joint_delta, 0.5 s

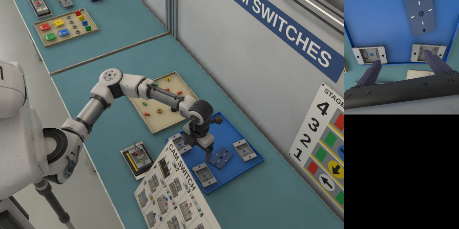R joints -50 95 82 104 -97 -97 101, 729 -25 78, -1 0 -100, 40 -92 0, 99. Torso joints 639. Base. Camera 402 -658 1153, 22 60 -77, 94 -34 0

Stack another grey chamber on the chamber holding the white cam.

R598482530485530522592500
